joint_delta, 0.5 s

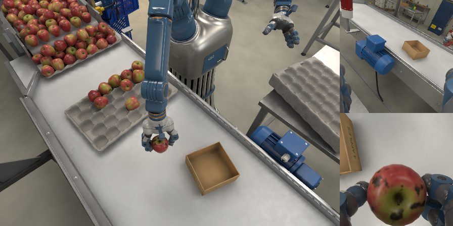R joints 30 33 -24 87 10 26 65, 438 -605 179, 30 -22 -93, -52 -85 3, 53, tips 0 -40 116, 16 37 118, -15 34 118. L joints 10 22 -7 140 -76 -55 118, 431 86 291, 57 -78 -26, -71 -63 33, 115, tips 0 72 116, 15 -71 117, -15 -71 117. Torso joints 268. Camera 742 -805 903, -43 36 -83, 65 76 -1

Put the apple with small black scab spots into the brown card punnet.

R407594494373486560556485t500507499i500493499m501494499 L500500500500500500500500
